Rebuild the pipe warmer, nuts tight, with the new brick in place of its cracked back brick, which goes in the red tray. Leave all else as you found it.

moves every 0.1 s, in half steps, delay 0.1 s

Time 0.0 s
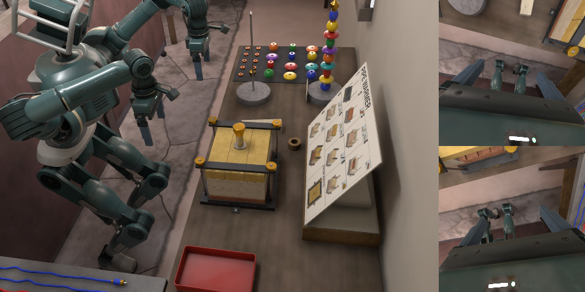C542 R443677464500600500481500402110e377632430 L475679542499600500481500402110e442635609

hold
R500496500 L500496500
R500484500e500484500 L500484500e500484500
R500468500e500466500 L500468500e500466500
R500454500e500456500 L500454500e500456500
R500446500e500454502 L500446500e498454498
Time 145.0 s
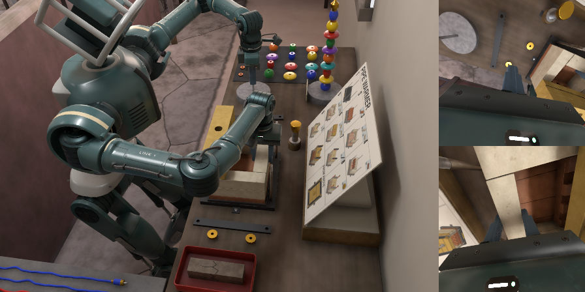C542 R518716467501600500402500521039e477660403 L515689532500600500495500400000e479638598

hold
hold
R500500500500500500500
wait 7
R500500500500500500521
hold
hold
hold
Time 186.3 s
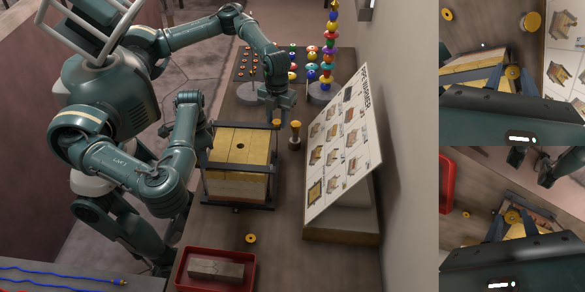C542 R472700453500600500444500583039e462645378 L530700489500600500587500450038e502642559

R500500500500390500500e500506500 L500500500500390500500e498486498
R500500500500388500500 L500500500500390500500
R500500500500388500500 L500498500498390500500
R500500500500390500500 L500500500498388500500
R500500500500390500500e500502500 L500500500500388500500
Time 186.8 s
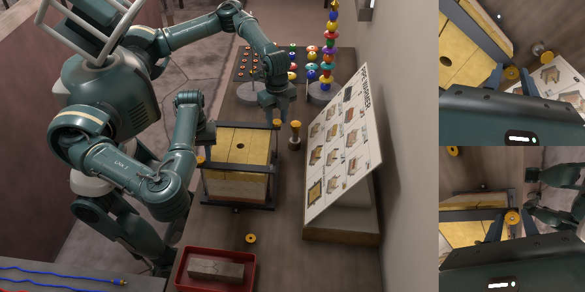C542 R472700453500600500400500492039e462648378 L530700489500600500587500550038e502639559

R500500500500390500500 L500500498500390500500
R500500500500390500500 L500500498500392500500e497484496
R500500500500390500500 L500500500498390500500
R500500500500390500500 L500498500500390500500
R500500500498390500500 L500500500500390500500
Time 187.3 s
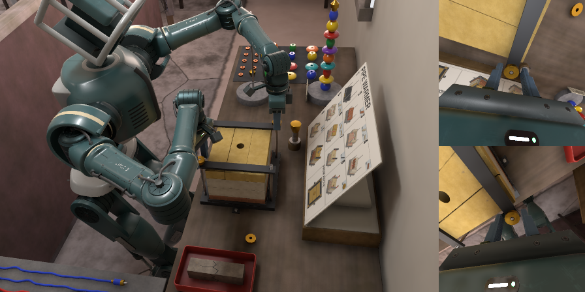C542 R472700453500600500456501410039e462650378 L530700489500600500500500600038e501636558

R500500500500390500500 L500500500500390500500
R500500500500390500500e500504500 L500500500498390500500e495482497
R500500498500390500500 L500498500498390500500
R500500500500390500500 L500500500500390500500
R500500500500396500500 L500500500500398500500
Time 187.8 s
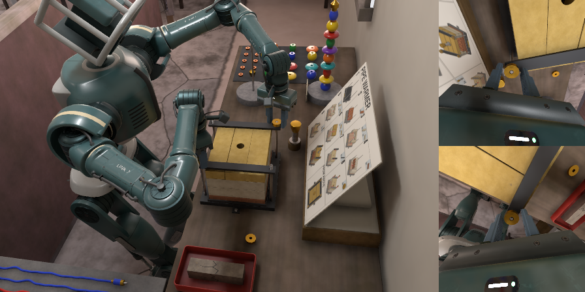C542 R472700453500600500556500417039e463652378 L530700489500600500414500551038e501632557

R500500500500434498500 L500500498498436500500
L500500500500478500500
L500500502500496500500
R500500500500500500480 L500500500500500500480
hold
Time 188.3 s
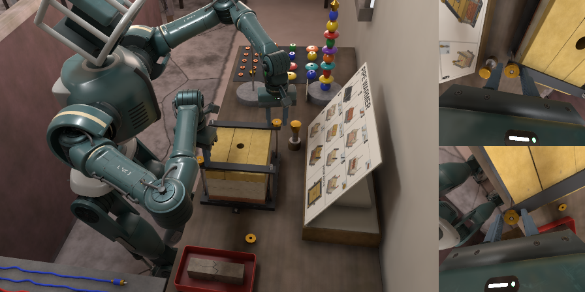C542 R472700453501600500589499454039e463654378 L530700489500600500400500503038e500631556

hold
hold
hold
hold
R502500500500548500500e500490500 L500500500500546500500e500500500
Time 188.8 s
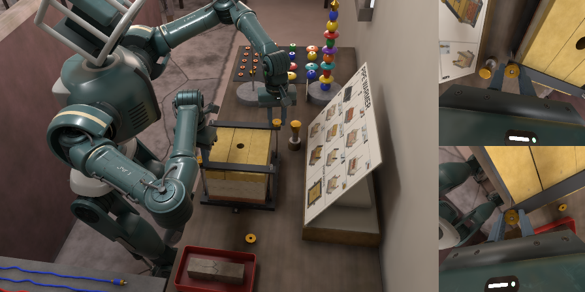C542 R472700453501600500589500454029e463654378 L530700489500600500400500503028e500631556

R502500500500594500500 L500500500500592500500
R502500500500610500500 L498500500502610500500
R502500500500610500500 L498500500502610500500
R502500500500612500500 L498500500502610500500
R502500500500612500500e497486496 L498500500502612500500
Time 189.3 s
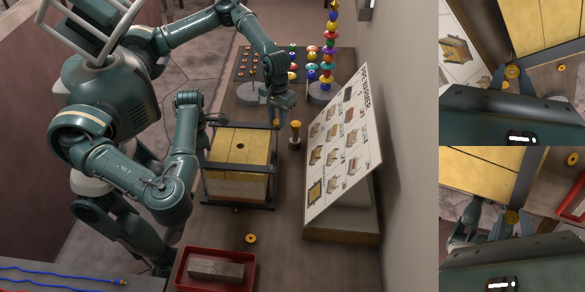C542 R472700453500600500523500403029e463652378 L531700489500600500437500578028e501633557

R502500500500610500500 L498500502502610502500
R502500500500612500500 L496500503502610502500
R502500500500612498500 L496500503502610502500e503506504
R502500500500612498500 L496500503502610500500
R502500500500612498500 L496500503502612500500
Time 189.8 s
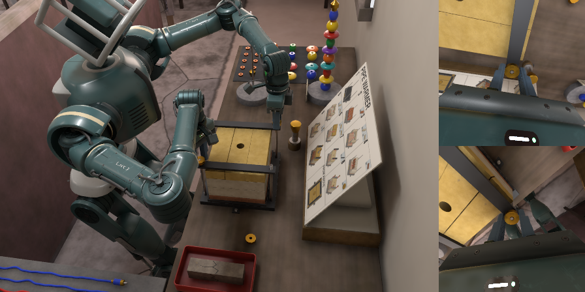C542 R472700453500600500428500431029e463649378 L531700488500600499536501593028e502637558

R502500500500612498500 L497500505502610502500
R502500500500612498500 L497500505504610499500
R502500500500612498500 L497500505504612499500
R502500500500610498500 L499502504502610500500
R502500500500612498500e498486498 L499502506502610500500e500504502
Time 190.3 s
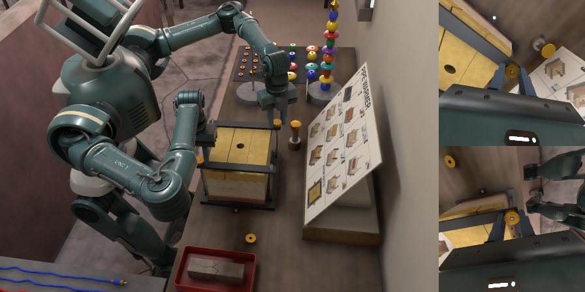C542 R472700453500600500404500528029e462647378 L530700488500600499599500516028e502640559

R502500500500612498500 L499502506502610500500
R502500500500612498500 L499502506504610499500
R502500500500612498500 L499502506504610499500
R502500500500610498500e498486502 L501502506502610500500
R502500500500610500500 L501502506502610500500
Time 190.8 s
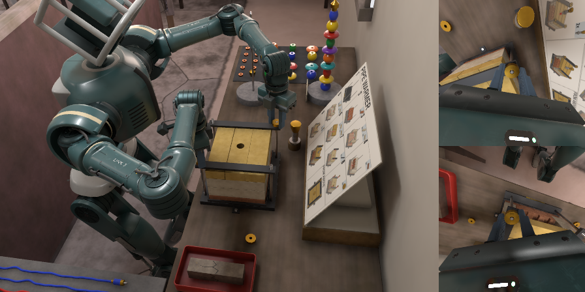C542 R472700453500600500477500597029e462645378 L530700488500600500563500422028e503643559

R502500500500612500500 L501502506502610500500
R502500500500610500500 L501502504502610500500
R502500500500610500500e496482501 L501502504502610500500
R502500500500612500500 L501502504502610500500
R502500500500604500510 L501502504502602500510e500500500
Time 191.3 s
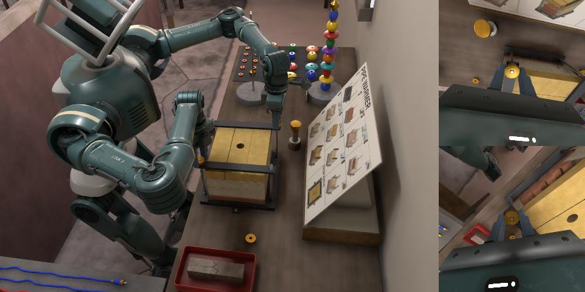C542 R472700453500600500572500569029e461641378 L530700488500600499465499406028e503645559

R502500500500564500500 L501502504502564500500
R500500500500522500500 L501502504502522500500
hold
R498500500500492500500 L500500500502492500500
R500500500500454500500 L500500500500454500500
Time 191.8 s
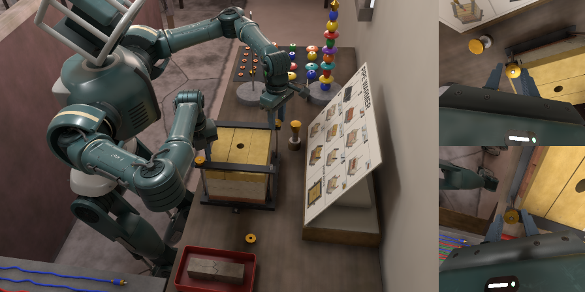C542 R472700453501600500593499537039e461639378 L530701489499600500432500426038e503645559

R500500500498412500500 L500498500500412498500
R500500500498394500500 L500498500500394500500
R500500500500388500500 L500500498500390500500
R500502500500388500500e500508498 L500500500500388500500e500488498
R500500500500390500500 L500500500498390500500
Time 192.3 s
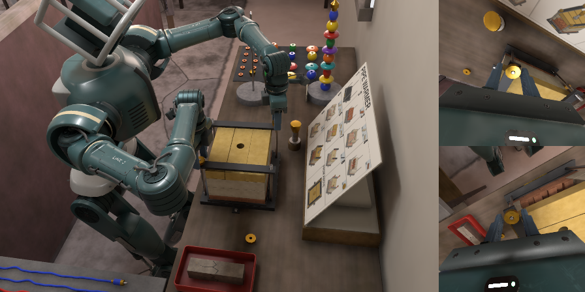C542 R472700453500600500533500594039e462642378 L530700489500600501511501401038e503645559

R500500500500390500500 L500500500498390500500
R500500500500390500500 L500500500500390500500
R500500500500390500500 L502500500500390500500
R500500500500390500500e502506500 L500500500500390500500e497484496
R500500500500390500500 L500500500498390500500
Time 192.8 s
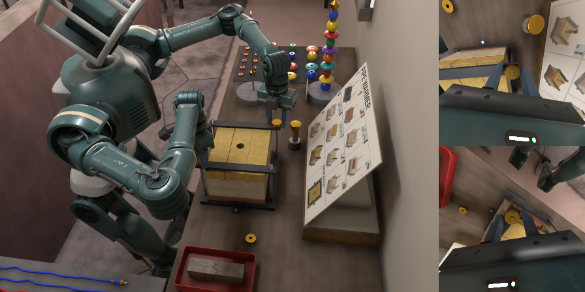C542 R472700453500600500435500576039e462646378 L530701489500600500591500459038e503643559

R500500500500388500500 L500498498498388498500
R500500500500390500500 L500500500500388500500
R500500500500390500500e500506500 L500500500500390500500
R500500500500388500500 L500500500500390500500
R500500500500390500500 L500500500500390500500e498486498
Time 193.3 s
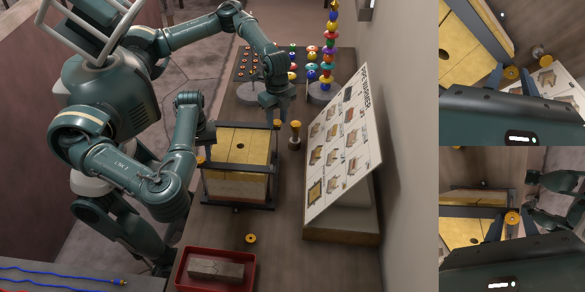C542 R472700453500600500402500482039e462648378 L530700489500600500581500559038e502640558

R500500500500390500500 L500500500498390500500
R500500500500390500500 L500500500498390500500
R500502500498388500500 L500500500500388500500
R500500500498390500500e502502500 L500500498500390500500
R500500500500390500500 L500500498500390500500e497484495
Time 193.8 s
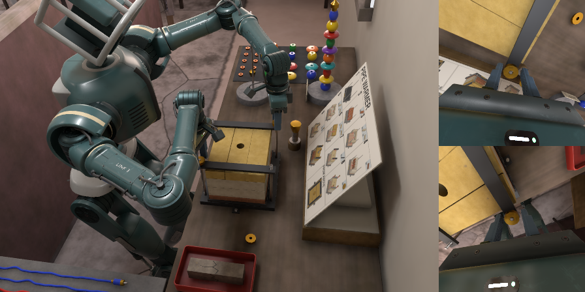C542 R472701453500600500466500406039e463651378 L530700489500600500490500599038e502637558

R500500500500388500500 L500498500498388500500
R500500500500388500500 L500500500498388500500
R500500500500390500500 L500500502500390500500
R500500500500390500500 L500500500500390500500e496482493
R500500500500396500500 L500500498498398500500
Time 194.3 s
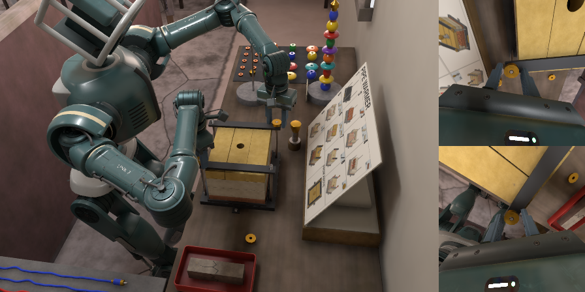C542 R472700453500600500564500423039e463653378 L530700489500600500409500541038e501633557

R500500500500436500500 L500500500498436500500
R500500500500478500500
hold
R500500500500500500479 L500500500500500500479
hold
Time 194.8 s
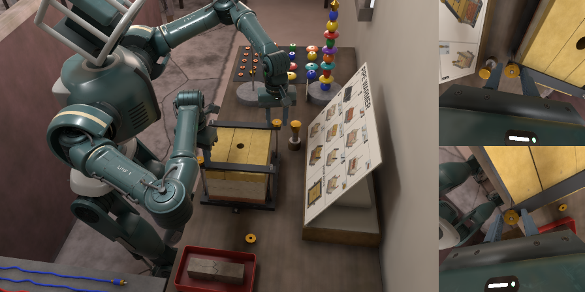C542 R472700453500600500589500454039e463654378 L530700489500600500400500503038e500631557

L500500500
hold
hold
hold
R502500500500548500500e500490500 L500500500502546502500e500500498
R502500500500594500500 L500500500502594500500
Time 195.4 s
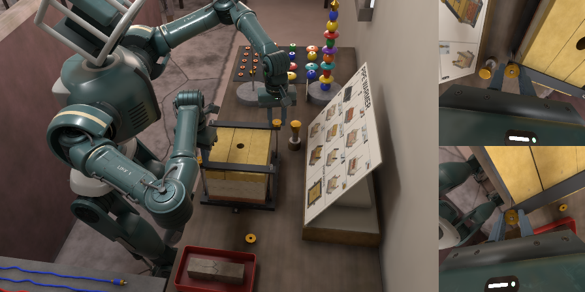C542 R472700453500600500587500450027e463654378 L530700489500600500400500507029e500631557

R502500500500610500500 L498500500502610500500
R502500500500612500500 L498500500502610500500
R502500500500612500500 L498500500502610500500
R502500500500612500500e498486500 L498500500500612500500
R502500500500612500500 L498500500500612502500
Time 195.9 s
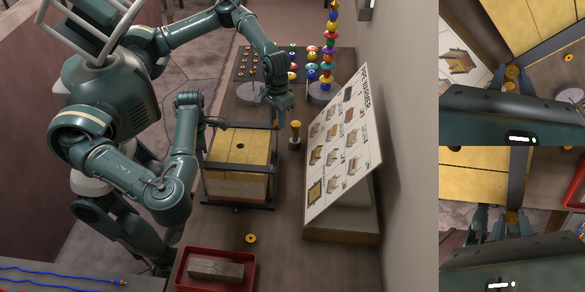C542 R472700453500600500503500400027e463652378 L531700489500600500455500589029e501634557

R502500500500612500500 L496500503502610500500e503508504
R502500500500614500500 L496500503502610500500
R502500500500612500500 L496500503502610502500
R502500500500612500500 L497500505502610502500
R502500500500612500500 L497500505504610499500
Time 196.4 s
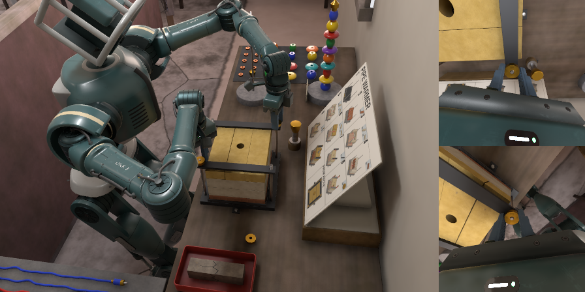C542 R472700453500600500415500447027e462649378 L531701488500600499555501584029e502638558

R502500500500612500500 L497500505504610499500
R502500500500612500500 L497500505504610499500
R502500500500614500500 L499500506504612499500e500504502
R502500500500612500500 L499500506502610500500
R502500500500612500500 L499500506502610500500
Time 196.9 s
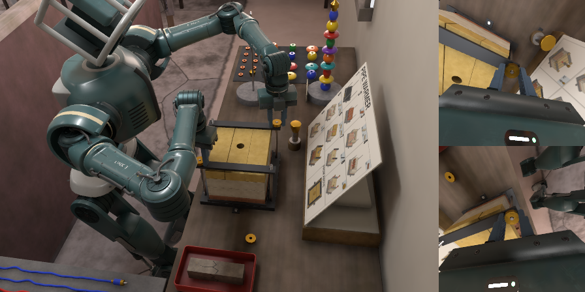C542 R472700453500600500412500547027e462647378 L530701488500600499600500495029e502641559

R502500500500612500500e498486502 L499500506504610499500
R502500500500612500500 L499500506504610497500
R502500500500614500500 L501500506502610500500
R502500500500614500500 L501500506502610500500
R502500500500612500500e496484501 L501500506502610500500
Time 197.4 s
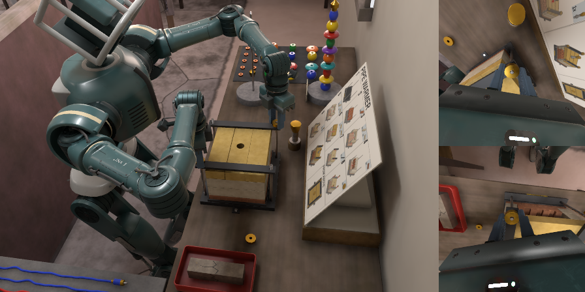C542 R472701453500600500497500600027e462644378 L530701488500600500546500411029e503643559

R502500500500612500500 L501500506502612500500e500502500
R502500500500612500500 L501500504502610500500
R502500500500612500500 L501500504502610500500
R502500500500604500511 L501500504502602500510
R502500500500566500500 L501500504502564500509
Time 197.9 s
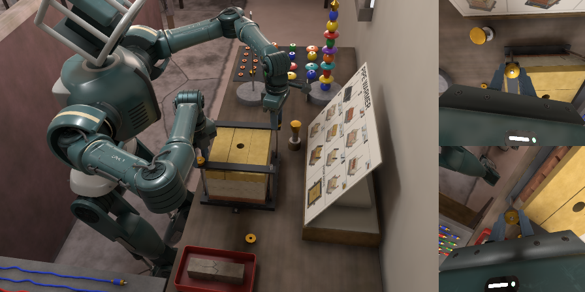C542 R472701453500600500584500554028e461641378 L530701488500600499447499415029e503645559

R500500500500524500500
hold
R500500500500492500500 L500502500500492500500
R500500500500454500500 L500500500500454500500
R500500500500412500500 L500500500500412500500
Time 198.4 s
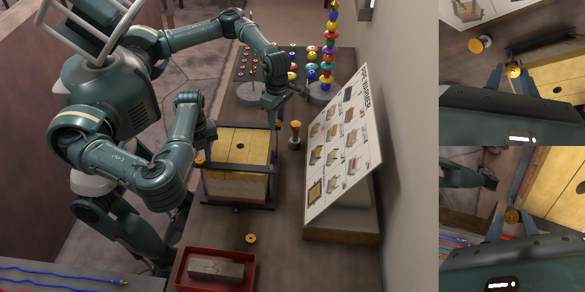C542 R472701453500600500591500542038e461640378 L530701489500600500437500422038e503646559

R500500500500392500500 L500500500500394500500e500490498
R500500500500388500500 L500500500500390500500
R500502500500390500500e500504500 L500500500500390500500
R500500500500390500500 L500500500500390500500
R500500500500390500500 L502500500498388498500e498486500
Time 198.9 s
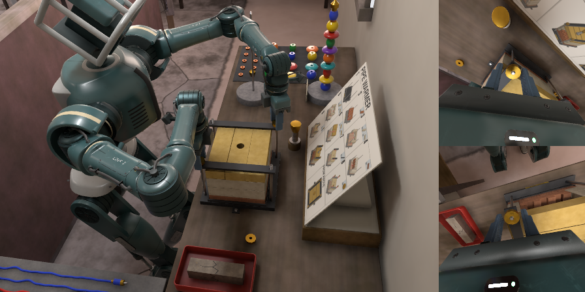C542 R472701453500600500513500599038e461643378 L530701489500600500531501405038e503644559

R500500500500390500500 L502500498498388498500
R500500500500388500500 L500498500500388500500
R500500500500388500500 L500498500500390500500
R500500500500390500500 L500500500498390500500
R500500500500390500500e500506500 L498502500498390500500
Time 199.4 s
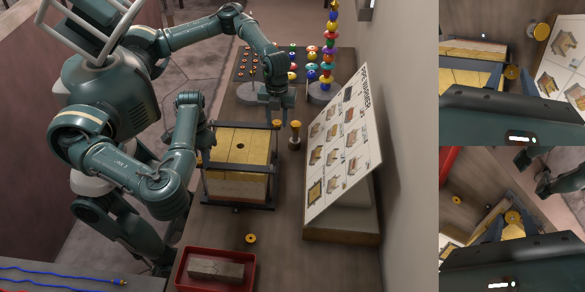C542 R472701453500600500421500561038e462646378 L530701489500600500598500480038e502642559

R500500500500390500500 L500500500500390500500e498488498
R500500500500390500500 L500498500500390500500
R500500500500390500500 L500498498498390500500
R500502500500388500500 L500502500498390500500
R500500500500388500500e500506500 L500500500500390500500e497484496
